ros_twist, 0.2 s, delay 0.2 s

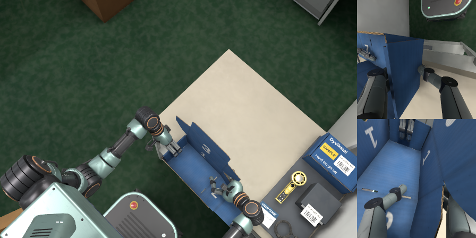R 502 -107 846, 15 81 -56, 93 7 36, 40, tips 0 -29 145, 12 28 147, -12 28 147. L 455 93 846, 3 -50 -86, 4 87 -50, 18, tips 0 11 145, 12 -24 146, -12 -24 146. Base. Camera 267 -115 2234, 21 19 -96, 69 -73 0

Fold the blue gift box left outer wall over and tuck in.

right_twist: {linear: {x: 0.000, y: 0.000, z: 0.000}, angular: {x: 0.00, y: 0.00, z: 0.00}}
right_gripper: {position: 0.044}
right_thumb: {thumb_x: 0.000, thumb_y: 0.000, thumb_z: 0.000}
right_index: {index_x: 0.000, index_y: 0.000, index_z: 0.000}
right_middle: {middle_x: 0.000, middle_y: 0.000, middle_z: 0.000}
left_twist: {linear: {x: 0.000, y: 0.000, z: 0.000}, angular: {x: 0.00, y: 0.00, z: 0.00}}
left_gripper: {position: 0.000}
left_thumb: {thumb_x: 0.000, thumb_y: -0.006, thumb_z: -0.004}
left_index: {index_x: 0.000, index_y: 0.005, index_z: -0.003}
left_middle: {middle_x: 0.000, middle_y: 0.000, middle_z: 0.000}
cmd_vel: {linear: {x: 0.000, y: 0.000}, angular: {z: 0.00}}
